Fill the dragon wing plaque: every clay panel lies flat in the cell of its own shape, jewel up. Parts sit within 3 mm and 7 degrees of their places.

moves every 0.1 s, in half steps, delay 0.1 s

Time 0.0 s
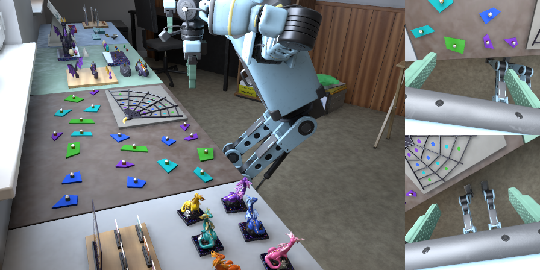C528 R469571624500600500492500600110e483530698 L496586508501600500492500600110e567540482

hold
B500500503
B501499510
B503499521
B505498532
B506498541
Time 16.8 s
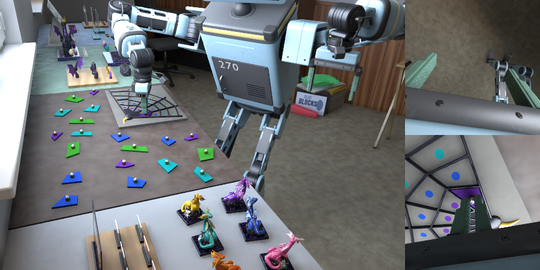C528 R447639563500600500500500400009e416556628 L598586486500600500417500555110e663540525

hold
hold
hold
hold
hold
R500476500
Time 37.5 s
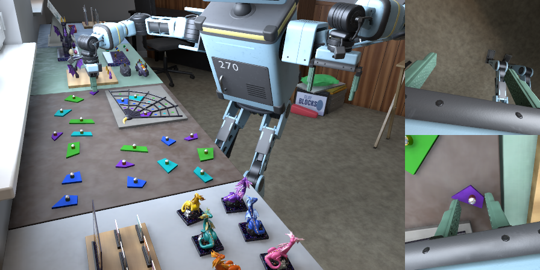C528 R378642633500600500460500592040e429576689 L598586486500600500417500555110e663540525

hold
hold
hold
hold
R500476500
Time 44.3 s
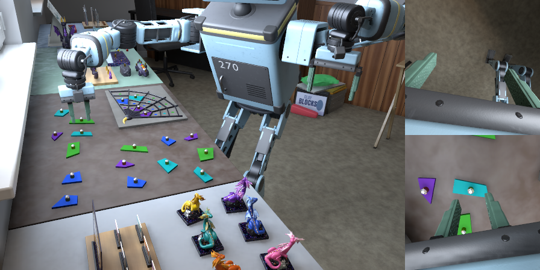C528 R396633526500600500590500545040e427571595 L598586486500600500417500555110e663540525

hold
R500522503
R502540504
R502544504
R502536501
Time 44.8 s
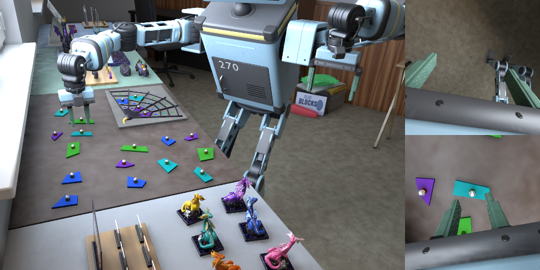C528 R396637526500600500589500545040e427573596 L598586486500600500417500555110e663540525

R503524500
R501512498
hold
R500502500
R500500500500500500468
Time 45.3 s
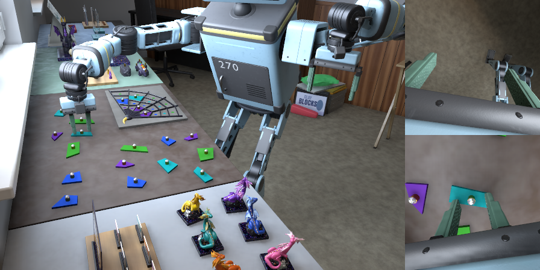C528 R396643526500600500589500545040e427576595 L598586486500600500417500555110e663540525

hold
hold
hold
hold
hold
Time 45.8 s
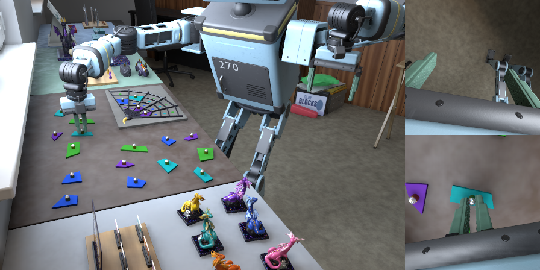C528 R396643526500600500589500545011e427576595 L598586486500600500417500555110e663540525

R500500500500500500497
R500500500500500500497
R500500500500500500497
R500500500500500500497
R500500500500500500497
R500500500500500500497
R500500500500500500497
R500500500500500500497
R500500500500500500497
R500500500500500500497
R500496500500500500497
R500478500500500500497
R502456501500500500497
R510446507500492500500
R523450515500484500497
R545466530501470498497e474468551
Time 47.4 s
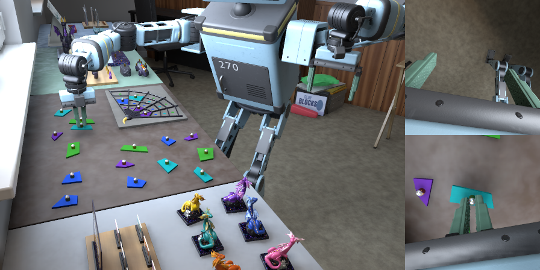C528 R398633527499600500587501548011e424570600 L598586486500600500417500555110e663540525

R564484541501456498497e471472561
R580494554501444498497
R592498560501436498497
R601500565501430498500
R609502571501424498497
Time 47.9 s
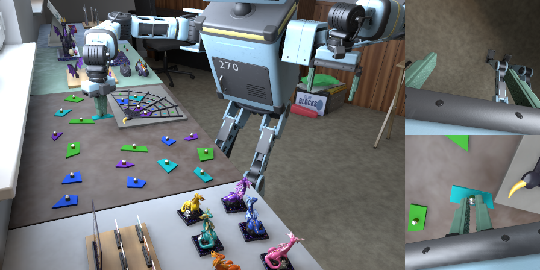C528 R418630540499600500555501584011e417565618 L598586486500600500417500555110e663540525

R612502573501420498500
R612500573500420497497e492492540
R612500571501422496497
R612502573502422497497
R603504566501428498500
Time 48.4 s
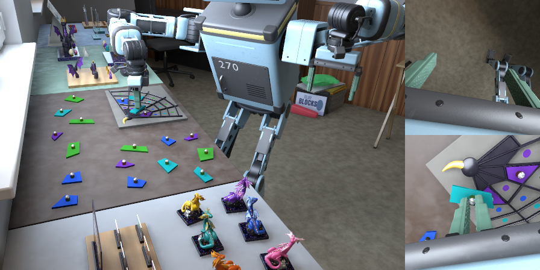C528 R448630560500600499484501599011e415564628 L598586486500600500417500555110e663540525

R587508557501438498497e500500497
R564512541501454498497e501496488
R541514526500470500497e503502490
R520512513501484498500
R509510504501494498497
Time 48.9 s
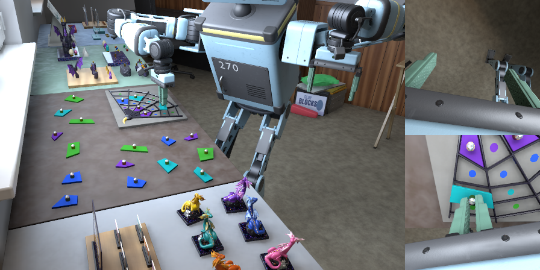C528 R466632571500600500443500582011e415564627 L598586486500600500417500555110e663541525

R502508501500500500497
R500504500500500500497
R500502500500500500497
R500500500500500500497
R500500500500500500497
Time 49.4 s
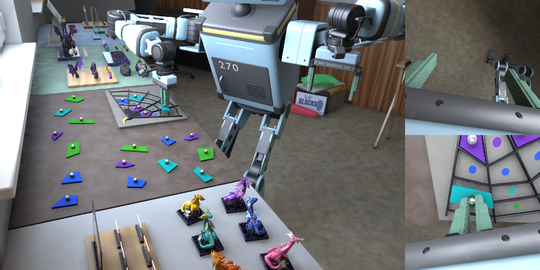C528 R467634572500600500441500581011e415565627 L598586486500600500417500555110e663540525

R498506499500500500497
R498516496500502500497
R498522496500502500497
R498522499500500500497
R500518500500500500497
R500512500500500500497
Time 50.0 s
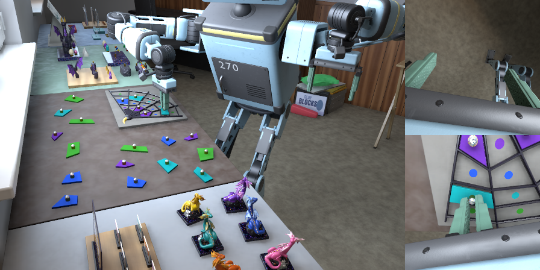C528 R466639571500600500442500581011e415568626 L598586486500600500417500555110e663540525

R500506500500500500497
R500502500500500500497
hold
R500502500500500500497
R500502500500500500511
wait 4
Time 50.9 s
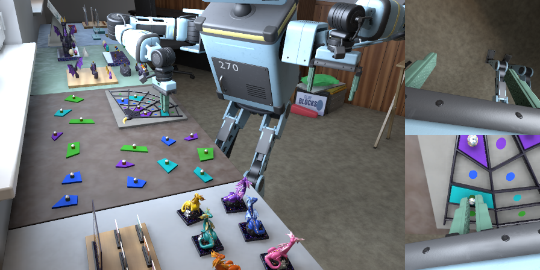C528 R466640571500600500442500581011e415568626 L598586486500600500417500555110e663540525

hold
hold
hold
R500476500
R501454498
R503452487
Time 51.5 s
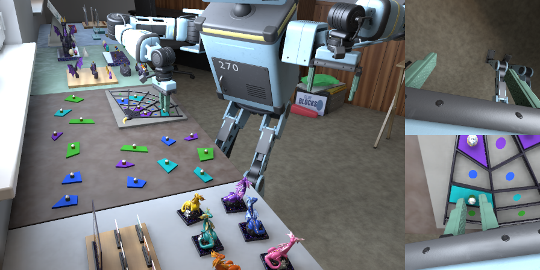C528 R466636571500600500442500581022e415566626 L598586486500600500417500555110e663540525

R503464472500500500518
R507480445e513478450
R509494419
R513500394
R516502377
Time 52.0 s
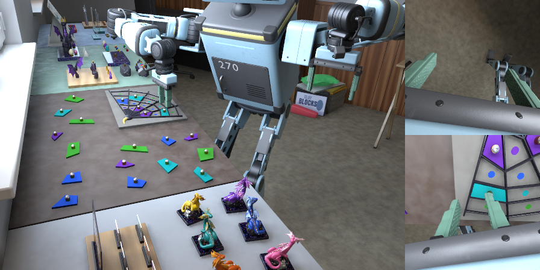C528 R468630557500600500442500581040e420563611 L598586486500600500417500555110e663540525

R518502371499500502500
R518506375
R515508388e556508417
R510510407e550508435
R507510435e537510455
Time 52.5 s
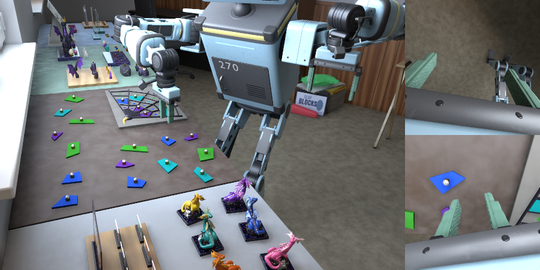C528 R473631524500600501442499581040e434565587 L598586486500600500417500555110e663540525

R504510462e522510474
R501506483
hold
hold
hold
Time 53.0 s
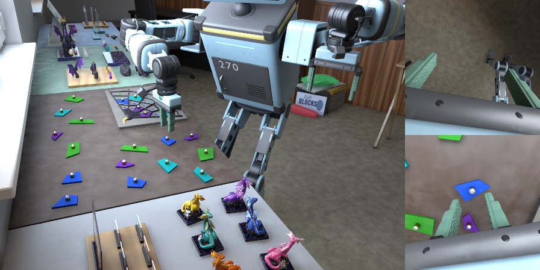C528 R474633517500600500442500581040e437566583 L598586486500600500417500555110e663540525

R500520500
R500538500
R500542500
R500534500
R500522500
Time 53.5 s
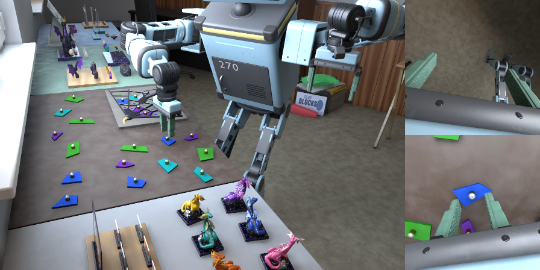C528 R474640517500600500442500581040e438571582 L598586486500600500417500555110e663540525

R500512500
R500506500
hold
hold
R500498500500500500468
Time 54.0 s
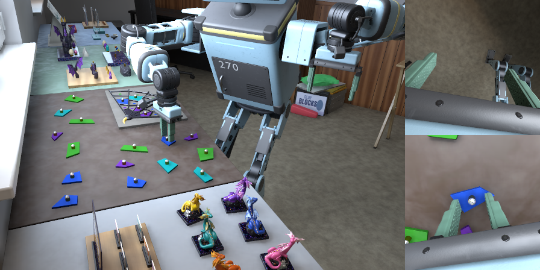C528 R474643517500600500442500581040e438572582 L598586486500600500417500555110e663540525

hold
R500500500
hold
hold
hold
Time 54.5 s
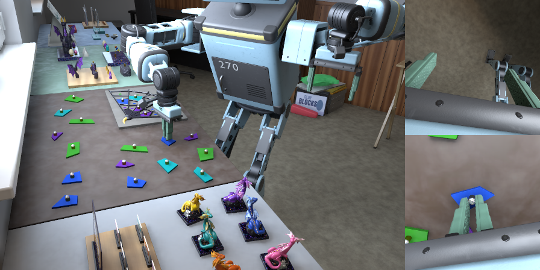C528 R474642517500600500442500581011e438572582 L598586486500600500417500555110e663540525

R500500500500500500496
R500500500500500500504
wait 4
R500478500
R499454502
R496446512500506500500
R492452527500512500500
R484466551500522500500
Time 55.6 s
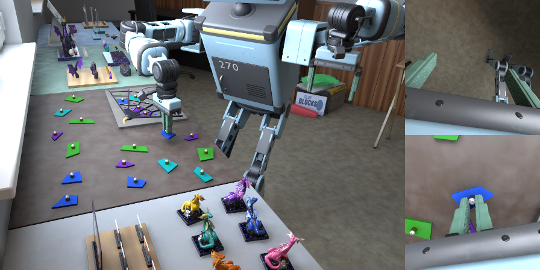C528 R474635518500600500443500582011e436568584 L598586486500600500417500555110e663540525

R477484576500534500500e456478557
R471496601501546498500e445480581
R465498614501552498500
R463502620503556500500
R465506622503556500500
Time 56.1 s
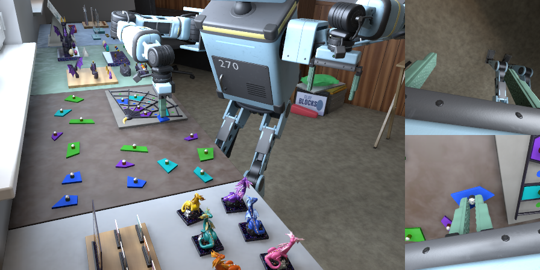C528 R466630543500600499480501598011e421562609 L598586486500600500417500555110e664540525

R468504604501548498500
R474508586503540500500
R482510559502528501500
R489512534500516500500
R495512516
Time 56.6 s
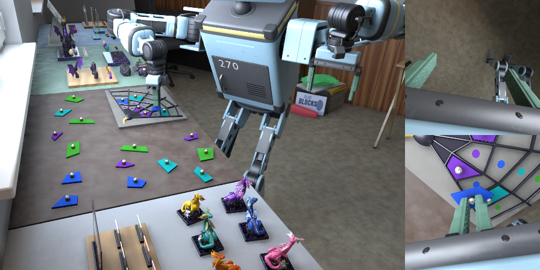C528 R459632567500600500518501598011e415564629 L598586486500600500417500555110e664540525

R499510504502502501500
hold
R498502499500500500500
hold
R500500500
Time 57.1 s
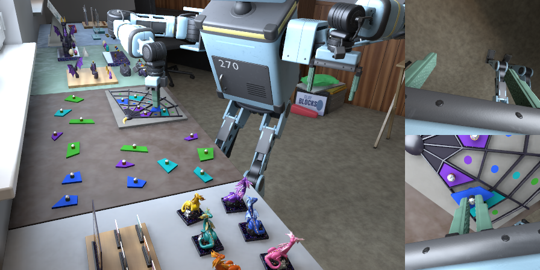C528 R458634568500600500520500598011e415565630 L598586486500600500417500555110e663540525

R500502500
R501510498
R500520497
R498522499
R498520499
